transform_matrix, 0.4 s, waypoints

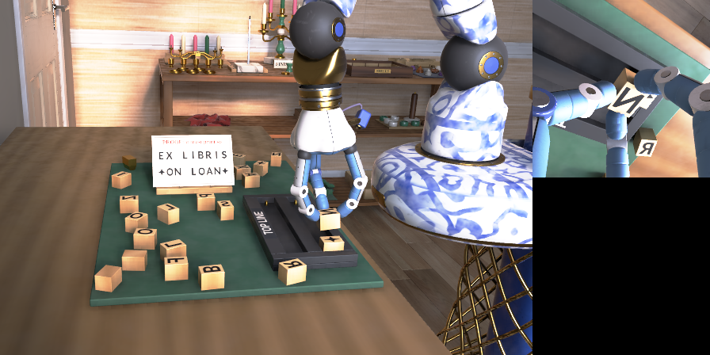R 373 187 76, -11 5 -99, -3 100 5, 22, tips 0 -13 143, 21 8 146, -19 6 146. Base. Camera 624 927 377, -20 -93 -32, -98 20 5
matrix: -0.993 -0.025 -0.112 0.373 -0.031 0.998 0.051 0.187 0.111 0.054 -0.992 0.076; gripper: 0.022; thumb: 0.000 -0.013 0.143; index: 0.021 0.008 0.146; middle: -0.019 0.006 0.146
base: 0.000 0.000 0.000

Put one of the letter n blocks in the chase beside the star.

matrix: -0.993 -0.034 -0.114 0.373 -0.042 0.997 0.069 0.191 0.111 0.073 -0.991 0.056; gripper: 0.007; index: 0.008 0.005 0.141; middle: -0.006 0.004 0.141
